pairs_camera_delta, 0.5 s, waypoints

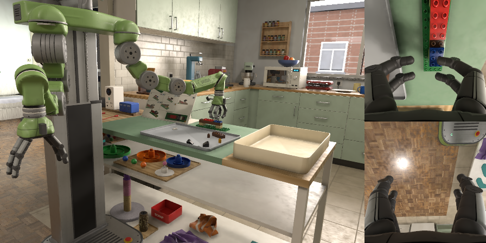R -434 131 817, -3 98 21, 61 -15 78, 126, tips 18 -74 147, 18 74 147, -18 74 147, -18 -74 147. L 224 -16 1706, -3 98 22, 63 -15 76, 41, tips 18 29 130, 18 -28 130, -18 -28 131, -18 29 130. Base. Camera 407, 3 -98 -21

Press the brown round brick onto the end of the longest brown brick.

R: position x=+0 y=+0 z=+0 rotation rx=+0.0 ry=+0.0 rz=-0.1 | L: position x=-49 y=+51 z=-164 rotation rx=-2.6 ry=+15.6 rz=+1.8 grip=+1 thumb thumb_x=+0 thumb_y=-1 thumb_z=+0 index index_x=+0 index_y=+0 index_z=+0 middle middle_x=+0 middle_y=+0 middle_z=+0 ring ring_x=+0 ring_y=+0 ring_z=-1 | base forward=+0 left=+0 turn_left=+0.0
